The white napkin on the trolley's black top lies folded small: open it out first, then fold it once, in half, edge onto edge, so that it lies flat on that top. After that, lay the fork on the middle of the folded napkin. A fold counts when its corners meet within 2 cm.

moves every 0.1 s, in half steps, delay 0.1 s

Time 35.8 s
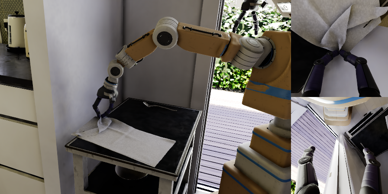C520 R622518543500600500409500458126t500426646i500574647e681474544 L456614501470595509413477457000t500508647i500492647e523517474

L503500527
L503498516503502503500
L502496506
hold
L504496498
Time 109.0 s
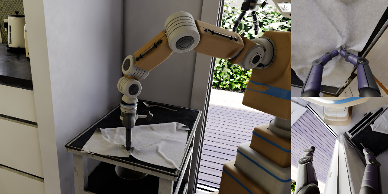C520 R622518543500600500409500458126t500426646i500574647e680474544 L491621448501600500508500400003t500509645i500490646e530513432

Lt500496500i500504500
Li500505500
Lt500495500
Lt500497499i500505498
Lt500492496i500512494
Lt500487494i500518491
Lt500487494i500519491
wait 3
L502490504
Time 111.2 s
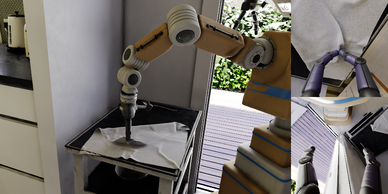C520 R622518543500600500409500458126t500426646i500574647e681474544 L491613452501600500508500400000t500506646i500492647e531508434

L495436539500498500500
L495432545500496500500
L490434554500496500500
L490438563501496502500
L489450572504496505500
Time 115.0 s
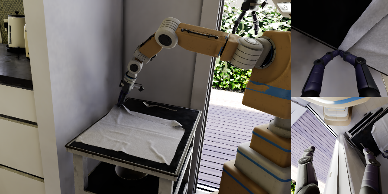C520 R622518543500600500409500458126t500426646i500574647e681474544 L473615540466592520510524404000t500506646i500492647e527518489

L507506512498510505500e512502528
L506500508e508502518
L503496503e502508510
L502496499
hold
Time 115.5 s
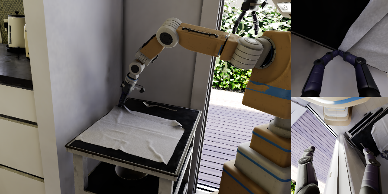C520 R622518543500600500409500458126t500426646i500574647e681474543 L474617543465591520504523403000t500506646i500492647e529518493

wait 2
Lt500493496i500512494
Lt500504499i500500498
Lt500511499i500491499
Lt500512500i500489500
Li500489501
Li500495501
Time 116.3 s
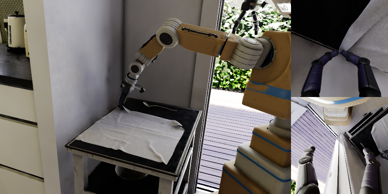C520 R622518543500600500409500458126t500426646i500574647e681474544 L474617543465591520504523403011t500515646i500487646e529518493

L504496498500502500500t500501500
hold
hold
L504464498499500498500
L508434494496500495500
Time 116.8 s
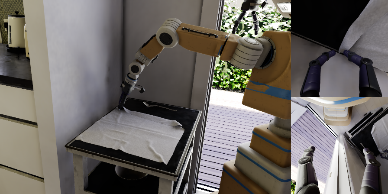C520 R622518543500600500409500458126t500426646i500574647e681474544 L474617543465591521503523403020t500519646i500482647e529518493

L532426478493502490500
L557440461491506489500
L572458450487510486500
L580474442487512484500
L585484440486514482500
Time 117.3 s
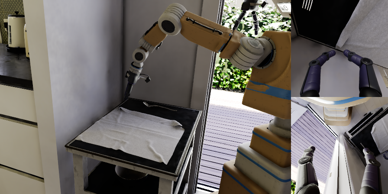C520 R622518543500600500409500458126t500426646i500574647e681474544 L484602536474595516501517401020t500519646i500482647e530504485

L587490439486514482500
L587494439483514481500
L589498439485516480500
L590502440487514486500
L593506441491512489500
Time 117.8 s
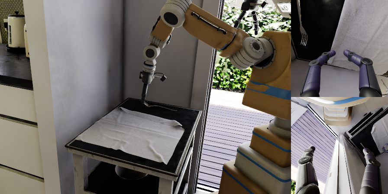C520 R622518543500600500409500458126t500426646i500574647e681474544 L507600520490599507489506401020t500519646i500482647e530497473

L591510444494510492500
L592514446495510493500e500498474
L587516450495510493500e500498485
L583518456496510495500
L574518460498508494500
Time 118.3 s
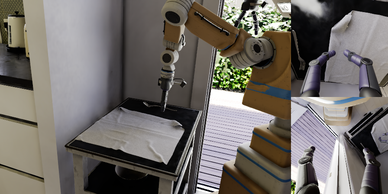C520 R622518543500600500409500458126t500426646i500574647e681474544 L530604505497600502479501402020t500519646i500482647e530495464

L562514467498506494500
L537506480498504496500
L515500494
hold
L502498499
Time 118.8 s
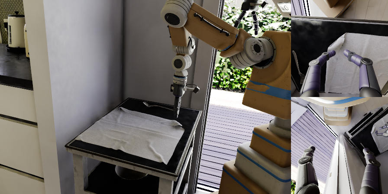C520 R622518543500600500409500458126t500426646i500574647e680474544 L543608499500600501475501403020t500519646i500482647e530497464

L503498497502500499500
L505504487512502497500
L509510479524506494500
L513514475529508492500
L517514478528508490500
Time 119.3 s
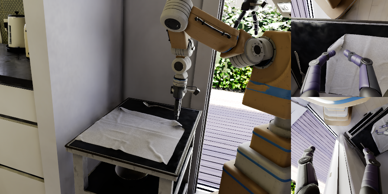C520 R622518543500600500409500458126t500426646i500574647e680474544 L543609497503600509473510404020t500519646i500482647e528502452

L516516482525508492500
L512520488521506493500
L506522493516504496500
L504522500510502498500
L505518507506500500500
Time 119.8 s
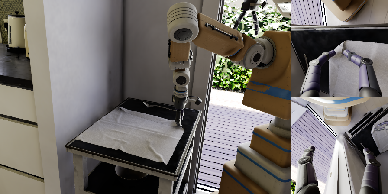C520 R622518543500600500409500458126t500426646i500574647e680474544 L546614494511595530469532410020t500519646i500482647e531507436

L507510510
L506502508
L503498503
hold
hold
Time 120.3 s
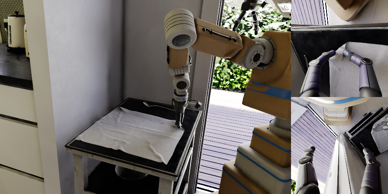C520 R622518543500600500409500458126t500426646i500574647e680474544 L547618496512594532469534411020t500519646i500482647e529511436

hold
hold
L502498499
hold
hold
hold
L504500500
L507502501
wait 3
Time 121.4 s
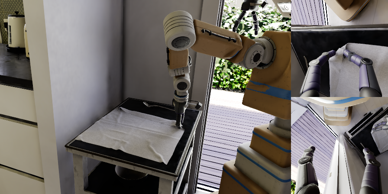C520 R622518543500600500409500458126t500426646i500574647e680474544 L548618496512594532469534411020t500519646i500482647e529512436

Lt500495500i500506500
hold
Lt500495500
Lt500495500i500506500
Lt500495500i500506500
Lt500495500i500506500
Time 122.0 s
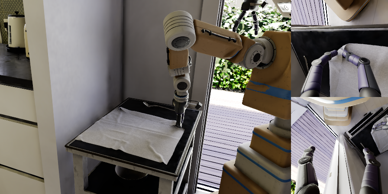C520 R622518543500600500409500458126t500426646i500574647e680474544 L548618496512594532469534411007t500512646i500489647e529512436

Lt500495500i500506499
Lt500495500i500506499
Lt500495500i500506500
Lt500494499i500507499
Lt500497499i500505498
Lt500491496i500512494
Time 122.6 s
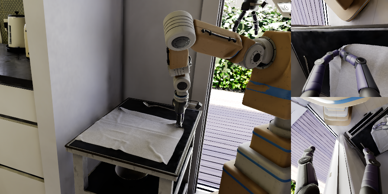C520 R622518543500600500409500458126t500426646i500574647e680474544 L548618496512594532469534411000t500507647i500492648e529512436

Lt500487494i500518491
Lt500485493i500522489
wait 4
L508484508
L513468514
L513460516
L513464514
L508476510
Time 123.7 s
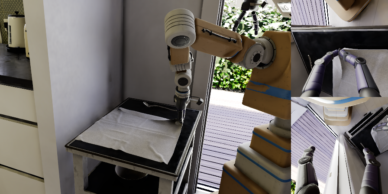C520 R622518543500600500409500458126t500426646i500574647e680474544 L549614498512594532469534411000t500507647i500493648e530510436

hold
hold
hold
L514492513494504500500
L522486526487508501500e473582522
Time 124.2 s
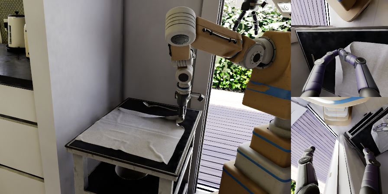C520 R622518543500600500409500458126t500426646i500574647e680474544 L550611500512594532468534411000t500507647i500493648e530509436

L509482522486502504500e476556530
L503486516487500505500e485488556
L517492519488506503500e489452581
L523492525491508499500
L522494526491506499500
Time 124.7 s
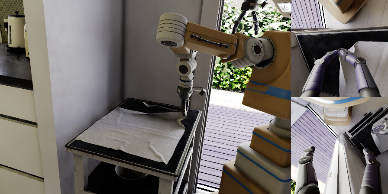C520 R622518543500600500409500458126t500426646i500574647e680474544 L554608506511597520464522410000t500507647i500493648e525513449

L527506532484508503500
L535518542478512505500
L539526542480514504500
L535530531484512503500
L526530521486510504500e522524582
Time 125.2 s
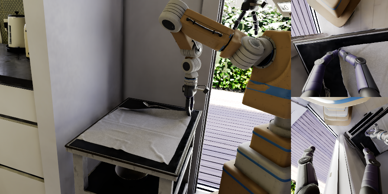C520 R622518544500600500409500458126t500426646i500574647e680474544 L562613515509600503455506411000t500507647i500493648e530502482

L521528513488508503500e514532559
L514516507492506501500e508524534
L505504502
hold
hold
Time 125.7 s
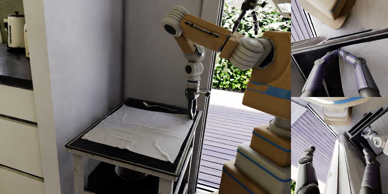C520 R622518543500600500409500458126t500426646i500574647e680474544 L565618517507600494450499413000t500507647i500493648e534507496

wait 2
Li500521490
Lt500492496i500514493
Lt500504498i500500497
Lt500511499i500490498
Lt500512500i500488499
Lt500510500
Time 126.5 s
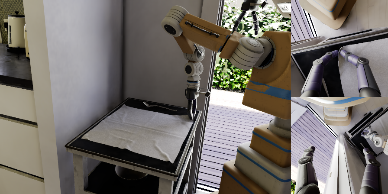C520 R622518543500600500409500458126t500426646i500574647e680474544 L565618517507600494450499413007t500513646i500490646e533507496

Lt500504500i500494500
hold
hold
hold
L498464494503510501500t500501500i500499500
L486432487502522499500
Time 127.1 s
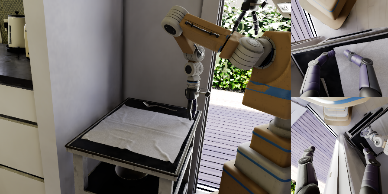C520 R622518543500600500409500458126t500426646i500574647e680474544 L565618517507600494449499414022t500520646i500481646e533507496

L462430466502528499500
L442446444502532499500
L433468435502534499500
L431482434503536501500
L431490434502538504500
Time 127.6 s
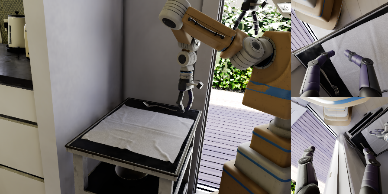C520 R622518543500600500409500458126t500426646i500574647e680474544 L551604505507600496428502431024t500520646i500480646e529499473

L433492435502538504500
L431494434502538504500
L433498435501538502500e504532418
L433498435502538504500e514516431
L433498435502538504500e521492441
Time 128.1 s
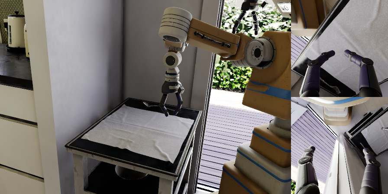C520 R622518543500600500409500458126t500426646i500574647e681474544 L533604489505600497409504460024t500520646i500480646e527509445

L432500431502538504500e526474454
L428502428502538504500
L427506429502536504500
L424508428502536504500
L423512426502538504500
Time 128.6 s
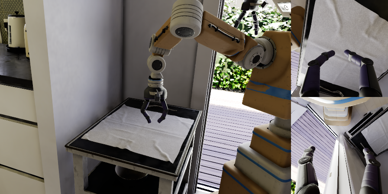C520 R622518543500600500409500458126t500426646i500574647e681474544 L514605472503600499400503493024t500520646i500480646e533503434

L423516426502540504500
L427522431502538504500
L432526436502534504500
L439526443502530504500
L450522454502528504500
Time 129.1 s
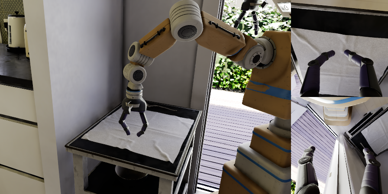C520 R622518543500600500409500458126t500426646i500574647e681474544 L494611453502600500403502526024t500520646i500480646e533505433

L473512472
L493502490499506503500
hold
hold
hold
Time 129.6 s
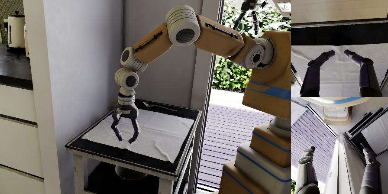C520 R622518543500600500409500458126t500426646i500574647e681474544 L489614449500600500407500536024t500520646i500480646e531508434

hold
L500514500
L500530500
L500534500
L503526501
L504512500
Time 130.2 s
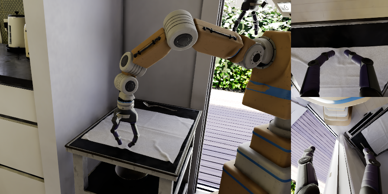C520 R622518543500600500409500458126t500426646i500574647e681474544 L488619449501600500407501536024t500520646i500480646e529512435

hold
hold
Lt500501501i500499501
Lt500496501i500504501
hold
Lt500495500i500505500
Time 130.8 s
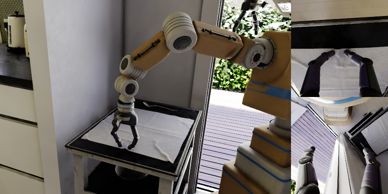C520 R622518543500600500409500458126t500426646i500574647e680474544 L488621449500600500407500536020t500519646i500482647e529513435

Lt500494500i500505500
Lt500494500i500505500
Lt500495500i500505500
Lt500495500i500505500
Lt500495500i500505500
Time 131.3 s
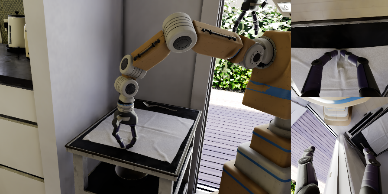C520 R622518543500600500409500458126t500426646i500574647e680474544 L488621449500600500407500536004t500510646i500489646e529513435

Lt500496500i500505500
Lt500495500i500505500
Lt500495500i500501500
Lt500495498i500507497
L504502498t500490495i500515493
Lt500487493i500521490
Li500520491
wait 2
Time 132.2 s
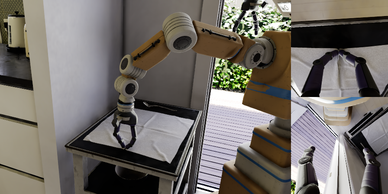C520 R622518543500600500409500458126t500426646i500574647e680474544 L488621449500600500407500536000t500506646i500490647e529513435

L502492495
L501484491
L499478492
L501476491
L502484495
L501492497
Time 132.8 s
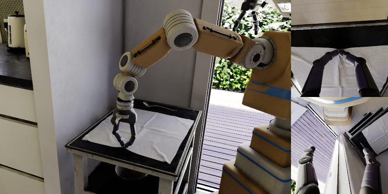C520 R622518543500600500409500458126t500426646i500574647e681474544 L488618447500600500407500536000t500506646i500490647e530511435

hold
hold
hold
hold
L501496482
L497496467
